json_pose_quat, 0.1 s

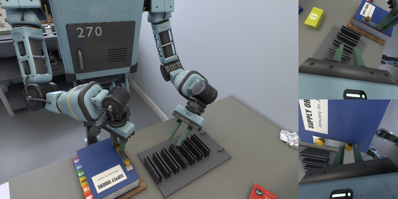R 402 -36 818, 1 -1 -100, -83 -55 0, 27. L 476 160 849, 29 -65 -71, -92 -40 0, 30. Base. Camera 852 -145 1385, -71 35 -61, 39 92 7
{"right": {"position": [0.402, -0.036, 0.818], "rotation": [0.001, 0.881, -0.473, 0.003], "gripper": 0.027}, "left": {"position": [0.476, 0.160, 0.849], "rotation": [0.209, 0.772, -0.507, 0.322], "gripper": 0.030}, "base": [0.000, 0.000, 0.000]}

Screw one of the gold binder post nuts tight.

{"right": {"position": [0.403, -0.037, 0.817], "rotation": [-0.002, 0.973, -0.229, 0.000], "gripper": 0.033}, "left": {"position": [0.476, 0.160, 0.848]}}
